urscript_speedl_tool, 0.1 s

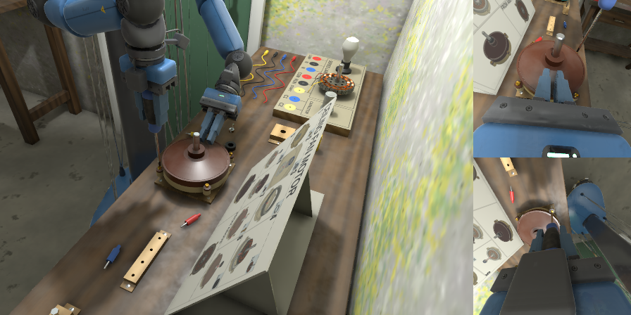R -141 400 581, 1 100 0, -90 1 44, 30. L -35 512 664, -32 49 -81, -93 0 37, 13. Base. Camera 1395, 5 65 76, 100 -8 0

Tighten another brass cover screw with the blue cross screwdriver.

speedl(in_tool([-0.001, -0.006, 0.002, -0.03, 0.02, -2.22]), a=5) # right
rq_move(255) # right
speedl(in_tool([0.000, 0.000, 0.000, 0.00, 0.00, 0.00]), a=5) # left
rq_move(220) # left
set_base([0.000, 0.000, 0.00])
